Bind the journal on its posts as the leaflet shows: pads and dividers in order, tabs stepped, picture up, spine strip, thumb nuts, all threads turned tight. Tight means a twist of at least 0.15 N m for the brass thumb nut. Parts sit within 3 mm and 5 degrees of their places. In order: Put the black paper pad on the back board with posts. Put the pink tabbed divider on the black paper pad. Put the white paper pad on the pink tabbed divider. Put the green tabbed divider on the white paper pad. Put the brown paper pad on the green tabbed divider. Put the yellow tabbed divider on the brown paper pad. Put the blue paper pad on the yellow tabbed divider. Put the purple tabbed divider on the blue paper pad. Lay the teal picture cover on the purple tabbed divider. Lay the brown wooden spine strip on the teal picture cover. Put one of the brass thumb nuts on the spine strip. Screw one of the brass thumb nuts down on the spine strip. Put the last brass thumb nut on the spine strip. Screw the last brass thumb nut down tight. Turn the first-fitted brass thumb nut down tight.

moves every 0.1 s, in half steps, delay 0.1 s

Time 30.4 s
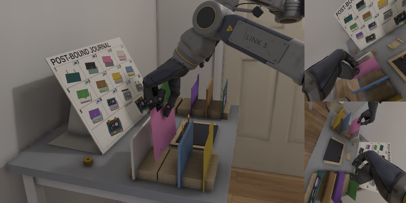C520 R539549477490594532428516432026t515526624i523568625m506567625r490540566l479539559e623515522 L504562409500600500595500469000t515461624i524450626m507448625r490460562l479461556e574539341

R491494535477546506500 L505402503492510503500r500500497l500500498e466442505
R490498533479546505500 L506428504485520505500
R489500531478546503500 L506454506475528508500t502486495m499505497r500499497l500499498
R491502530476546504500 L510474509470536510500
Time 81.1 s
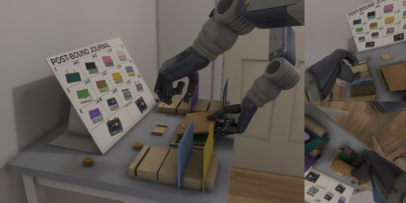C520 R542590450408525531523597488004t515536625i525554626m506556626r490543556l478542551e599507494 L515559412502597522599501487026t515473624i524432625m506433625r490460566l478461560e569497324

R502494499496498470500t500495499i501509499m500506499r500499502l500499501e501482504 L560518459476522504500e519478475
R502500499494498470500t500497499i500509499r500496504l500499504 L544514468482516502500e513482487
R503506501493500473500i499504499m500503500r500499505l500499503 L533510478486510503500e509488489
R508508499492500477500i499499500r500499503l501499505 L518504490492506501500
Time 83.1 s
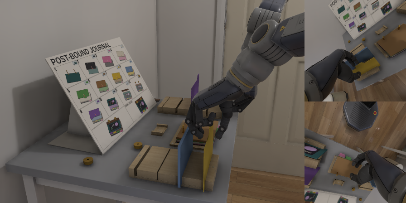C520 R549572449431563535549576458025t515527624i524567625m506567625r490540566l478539560e603492502 L530576400501600500595499468026t515473624i524432625m506433625r490460566l478461560e573499318

R492452520476546504500e519488525 L503514501t500496500i500504500m500504500
R491456522476546504500e522490528 L503508501t500495500m500505500
R491460524476546504500e522494526 Lt500495500i500505500m500505500
R490462527476546504500e522498526 Lt500496500i500505500m500505500
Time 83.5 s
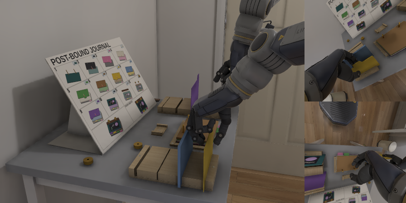C520 R547561455446570546523565428025t515527624i524567625m506567625r490540566l478539560e609489510 L530579400500600500595500468017t515469624i524437625m506438625r490460566l478461560e573502318

R488464527476546504500e521498525 Lt500496500i500505500m500505500
R487470530476546504500e524498526 Lt500496500i500505500m500505500
R487472532476546504500 Lt500496500i500505500m500505500
R488474534476546504500 Lt500496500i500505500m500505500
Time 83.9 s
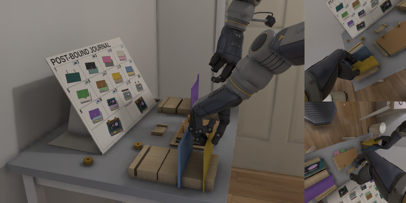C520 R545555460459577549497552415025t515527624i524567625m506567625r490540566l478539560e613489514 L530579400500600500595500468007t515465624i524442625m506443626r490460566l478461560e573502318

R488478534476546504500 Lt500496500i500505500m500505500
R488480534476546504500e522504520 Lt500496500i499505500
R487480536476546504500e521502518 L502494499t500499499i499501499m500501499
R487484536476546504500e520500516 L502478499t500494498i499502499m500503498r500500499l501500499
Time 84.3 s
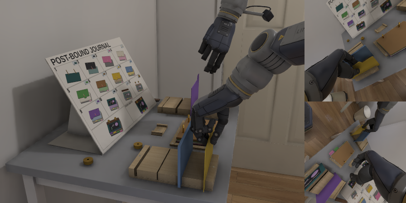C520 R543550468474585545464535413025t515527624i524567625m506567625r490540566l478539560e618490519 L530579400500600500595500468000t515462625i524447626m506447626r490460566l478461560e573502318

R489488535476546504500 L503456501t501488496i499504498m500505497r500500497l501500497
R489488535476546504500 L503432501t501486495i499506498m500507497e502450499
R489490535476546504500 L503414501m500507496r500500497l501500497e506438498
R489494535476546504500 L502396499t501487495i498507497m499507496r500500497l501500497e513438494
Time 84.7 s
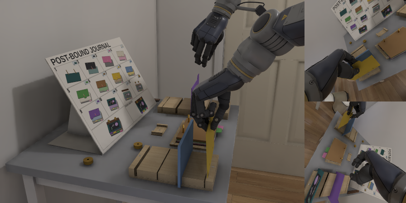C520 R540548475487593535435519427025t515527624i524567625m506567625r490540566l478539560e623490524 L530567400500600500595500468000t515460624i524447625m507448625r490460563l479461557e574495318

R489496535476544504500 L502388499498502501500r500500497e515460489
R489498535476544504500 L503404501492508503500r500500497l500500498e507482496
R490500533476546504500 L504428505485518505500r500499497l500500498e496498506
R490502533476546504500 L505454509477530508500e486514515
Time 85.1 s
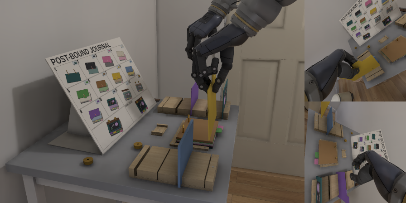C520 R537548483494598521413505452025t515527624i524567625m506567625r490540566l478539560e628492527 L530546400498600496593500464000t515460624i523448625m506448625r490460559l479461554e576486316

R492504532476546504500 L506476513472536510500m500507497r500499498l500499498e482506521
R493506530478546503500 L508486516468538511500e478496529
R494506527478546503500 L511486520468540511500e477502531
R496508525476546504500 L514488523467540509500i499506498r499499499l500499499e477496533
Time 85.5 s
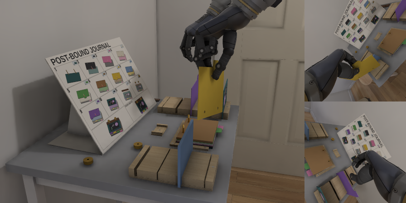C520 R535549489496600504401497485025t515527624i524567625m506567625r490540566l478539560e631494529 L531540402487596476580496440000t515460624i523448625m507448625r490459557l479460552e573486320

R495510523476546504500 L515490525468540511500
R496510520476546504500 L515492526470540510500
R499512517476546504500 L516494528470538510500r500498499l500499499e477504544
R500514513476546504500 L517498530468538511500e476506546
